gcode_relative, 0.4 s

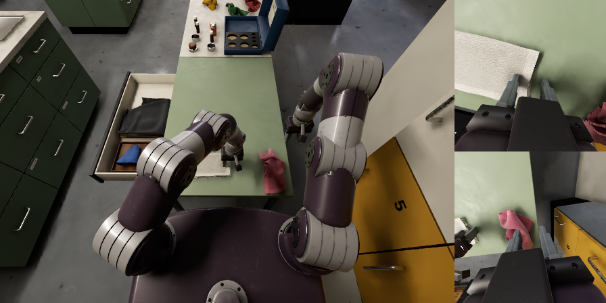R 490 -279 294, 0 0 -100, 3 -100 0, 38. L 448 -14 144, 0 9 -100, 6 -99 -9, 46. Base. Head 0 60. Camera 10 -2 1023, 50 0 -87, 0 -100 0

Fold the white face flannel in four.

T1 G91 G1 X-0.2 Y-0.3 Z0.3
T2 G91 G1 X0.4 Y-0.4 Z-0.5 A0.0 B0.0 C0.0 S45.6
